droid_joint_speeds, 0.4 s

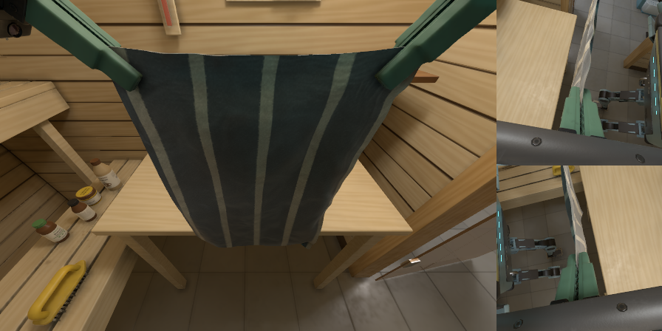R joints 153 48 -74 103 -44 89 -19, 391 -135 1223, 1 55 -83, 100 1 1, 2. L joints 130 41 -45 106 125 -93 172, 396 117 1220, 0 -68 -73, -100 0 -1, 2. Torso joints 353. Base. Head 0 42. Camera 215 0 1261, 74 0 -67, 0 -100 0

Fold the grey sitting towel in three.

[0.02, 0.00, 0.01, 0.01, 0.02, 0.00, 0.02, 1.00, 0.00, 0.00, 0.02, 0.00, 0.03, -0.02, 0.01, 1.00, 0.003, 0.000, 0.000, 0.000, 0.00, 0.00]
